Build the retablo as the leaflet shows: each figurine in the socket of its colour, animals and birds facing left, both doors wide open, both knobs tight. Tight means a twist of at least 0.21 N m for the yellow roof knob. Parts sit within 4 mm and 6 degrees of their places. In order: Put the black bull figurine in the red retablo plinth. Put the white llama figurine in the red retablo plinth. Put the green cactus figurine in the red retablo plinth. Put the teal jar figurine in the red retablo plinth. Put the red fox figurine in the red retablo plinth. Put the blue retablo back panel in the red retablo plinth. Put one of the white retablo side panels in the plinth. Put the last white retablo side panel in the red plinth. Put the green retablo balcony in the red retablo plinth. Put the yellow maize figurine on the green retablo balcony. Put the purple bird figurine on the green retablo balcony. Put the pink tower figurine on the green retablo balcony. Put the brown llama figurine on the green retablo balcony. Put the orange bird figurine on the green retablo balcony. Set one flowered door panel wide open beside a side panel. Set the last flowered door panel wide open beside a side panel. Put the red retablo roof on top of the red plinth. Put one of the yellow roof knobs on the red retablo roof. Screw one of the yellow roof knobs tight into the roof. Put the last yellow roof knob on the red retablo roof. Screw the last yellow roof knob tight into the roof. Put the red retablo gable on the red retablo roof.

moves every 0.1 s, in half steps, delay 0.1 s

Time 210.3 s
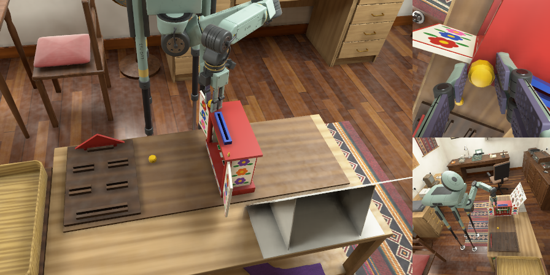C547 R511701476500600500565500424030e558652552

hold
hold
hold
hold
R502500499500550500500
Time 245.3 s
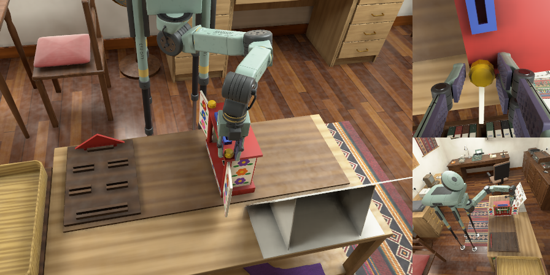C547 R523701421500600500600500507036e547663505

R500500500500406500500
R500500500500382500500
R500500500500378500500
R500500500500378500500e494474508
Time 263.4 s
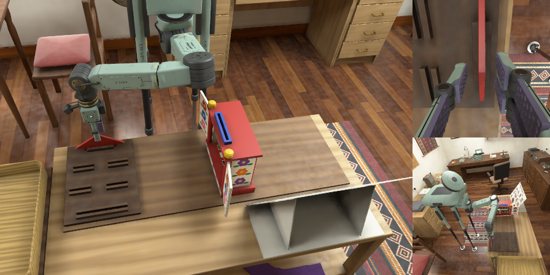C547 R409736467500600500479500598032e499664470

R500546500
R500534500
R500522500
R500512500
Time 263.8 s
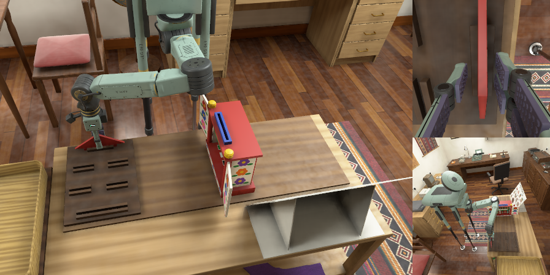C547 R409745467500600500479500598032e498668468

hold
hold
R500500500500500500468
hold
hold
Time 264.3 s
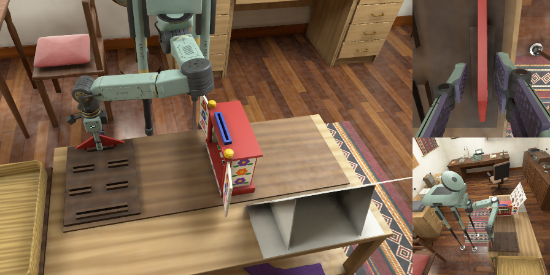C547 R409746467500600500479500598032e498669468

hold
hold
hold
hold
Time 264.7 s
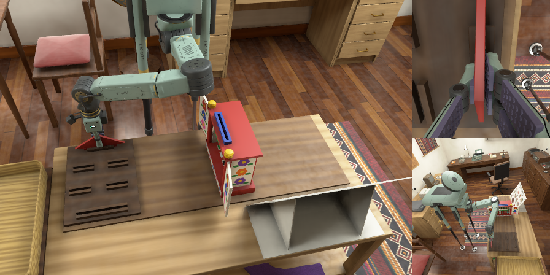C547 R409746467500600500479500598008e498669468

hold
hold
hold
R500486500
R502468499500500500500
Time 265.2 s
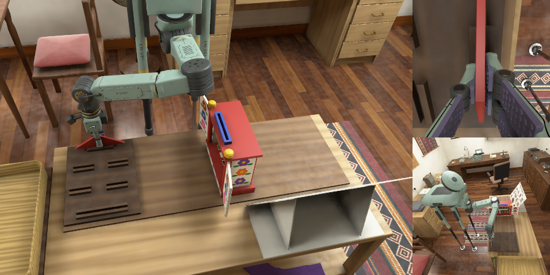C547 R409746467500600500479500598007e498669468

R508438497500498500500
R516414497500494500500
R540402493500484500500
R565400486502474499500e565462537
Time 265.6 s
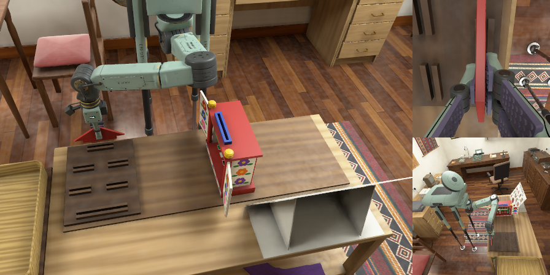C547 R411732467500600500476500597007e501663470

R587404481502466499500e580492536
R599408479502462499500e584494543
R602412478501460497500e579478553
R600412479501458497500
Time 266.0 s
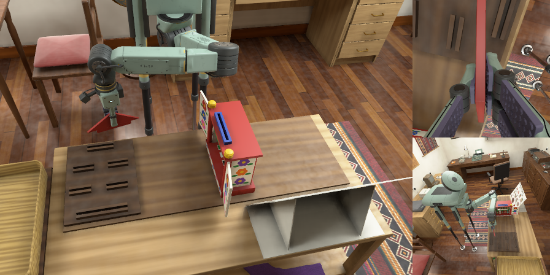C547 R432710462499600500450500587007e520657482

R604408477499458498500
R604412477500458500500
R606416477502458499500
R610426476501456497500
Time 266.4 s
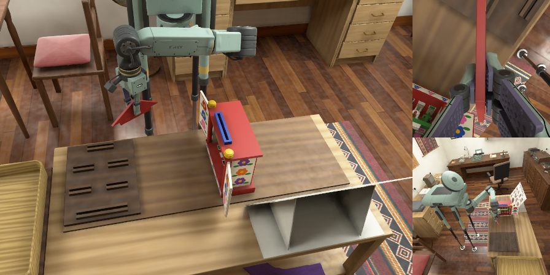C547 R451694458499600500429499571007e531652493

R614448476501454497500
R618470475502452499500
R622488474502452499500
R620498474499452498500
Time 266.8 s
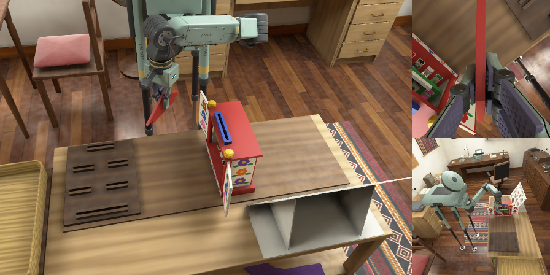C547 R475684453499600501410499544007e541648506

R620502474499452498500
R618500475499454498500
R620500474499454498500
R616502475499454498500
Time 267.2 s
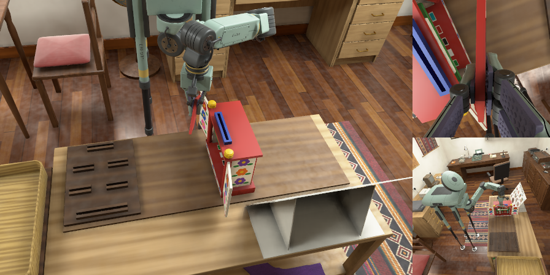C547 R500684448499600500401499511007e548649518

R608502476499456498500
R590502480499464498500
R561512486499476498500
R533526493499486498500
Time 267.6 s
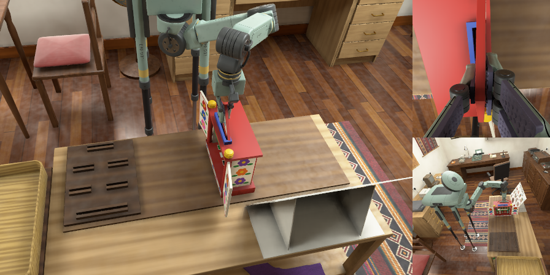C547 R521684444500600500402500482007e551650524

R513534496
R504532499500498500500
R500520500
hold
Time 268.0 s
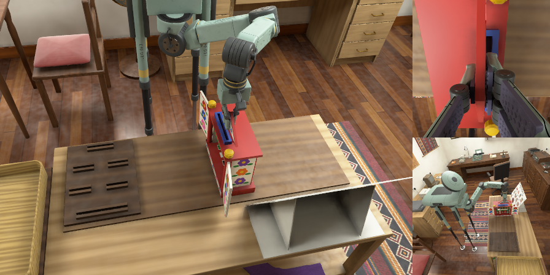C547 R523691443500600500402500478007e553652525

hold
R498500501
hold
R497500503501500497500
R494500506
R492500509
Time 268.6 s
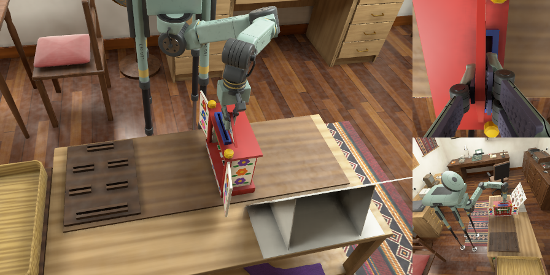C547 R523691443500600501402501478007e553653525

R493498511502500499500
R495498510
R492500509503500501500
R492500509503500501500
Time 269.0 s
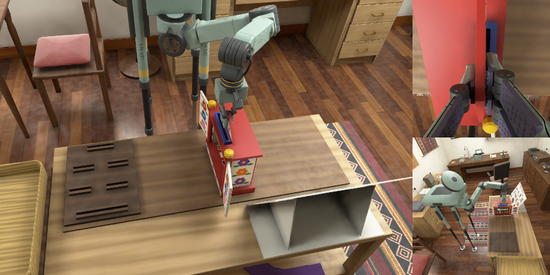C547 R522691445501600502402502478007e553652526

R494500508
R495500510
R495500510502500499500
R495502510
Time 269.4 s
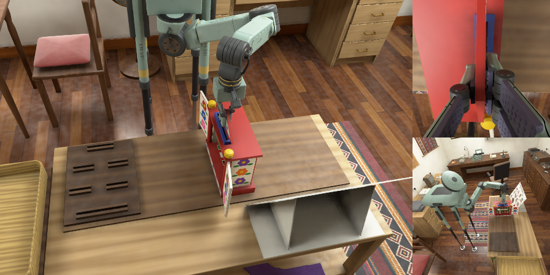C547 R520691447501600503402501478007e553652527

R492504509503500501500
R494504508
R497506505
R499508503
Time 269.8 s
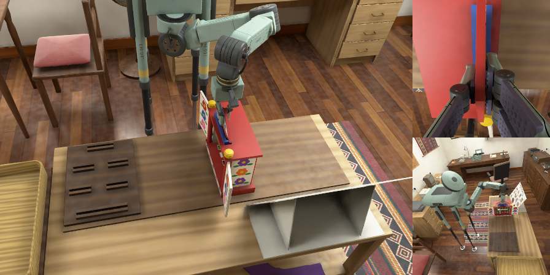C547 R519692449501600504402502478007e554652528

R500510500
R499508498
R501506496e503510495
R501504496497500499500
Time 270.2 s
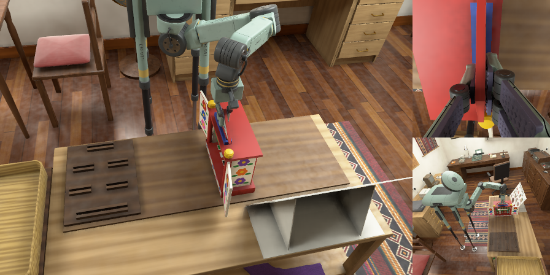C547 R519694449501600504402501478007e554653527

R501506496496500499500
R500508500493500498500
R499510503
R501512502
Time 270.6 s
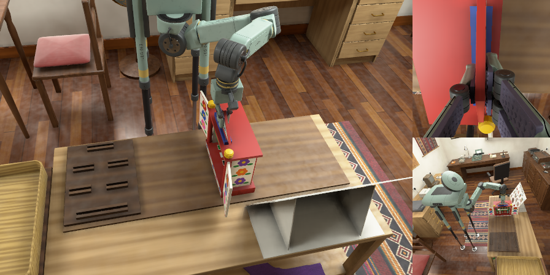C547 R519695449501600501402502478007e555654528

R500512500
R500510500
R500506500
hold
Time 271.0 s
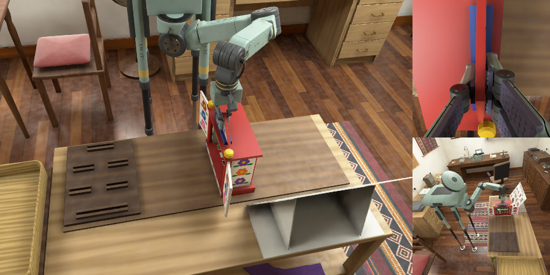C547 R519697449502600501402502478007e555655529

hold
R500500500500500500515
R500496500
R500484500
R500468500
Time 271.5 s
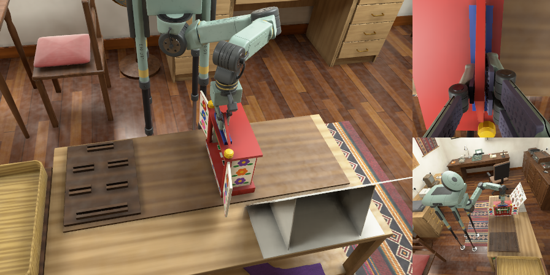C547 R519697449502600501402502478012e555655529

R500440500
R498420501500500500538
R489414506
R477424512
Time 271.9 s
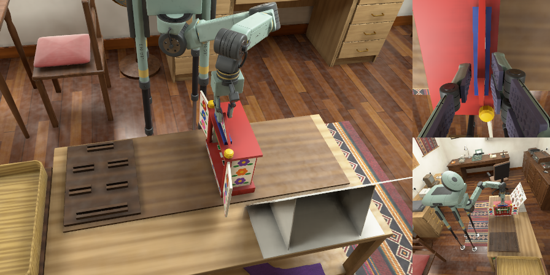C547 R519683449502600500402502478029e552648528

R455448524501500502500
R437474532
R430492536
R430498536501500502500
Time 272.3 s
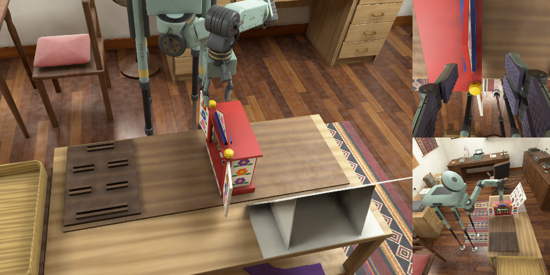C547 R509674454501600500402501478060e549642529

R446500529
R465502520
R484500508
R494500502
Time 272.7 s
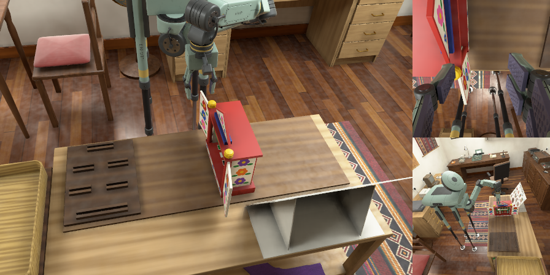C547 R499674459500600500402501478060e548641530

hold
hold
hold
hold
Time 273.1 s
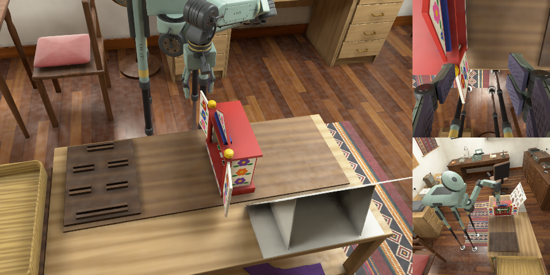C547 R499674460500600500402500478060e548641529

hold
hold
hold
hold
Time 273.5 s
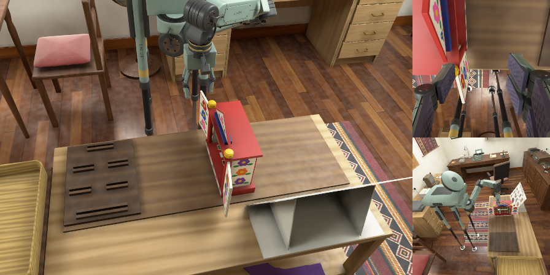C547 R499674460500600501402500478060e548641529

done
